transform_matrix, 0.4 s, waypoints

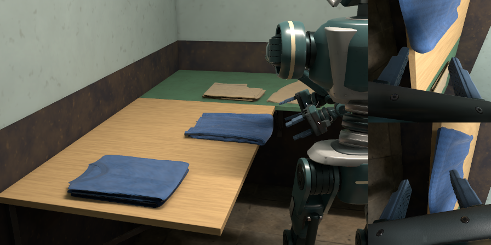R 337 136 844, 12 87 -48, -16 49 85, 59. L 504 142 875, 37 82 -43, 27 35 90, 60. Base. Camera -1407 457 1489, 94 6 -33, 5 -100 -3
right matrix: -0.980 -0.159 0.119 0.337 0.026 0.494 0.869 0.136 -0.197 0.855 -0.480 0.844; gripper: 0.059
left matrix: -0.890 0.271 0.367 0.504 0.447 0.351 0.823 0.142 0.094 0.896 -0.434 0.875; gripper: 0.060
base: 0.000 0.000 0.000

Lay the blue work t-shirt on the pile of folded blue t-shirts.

right matrix: -0.969 0.061 0.239 0.324 0.246 0.308 0.919 0.205 -0.017 0.949 -0.313 0.817
left matrix: -0.972 0.069 0.227 0.505 0.237 0.291 0.927 0.168 -0.002 0.954 -0.299 0.817
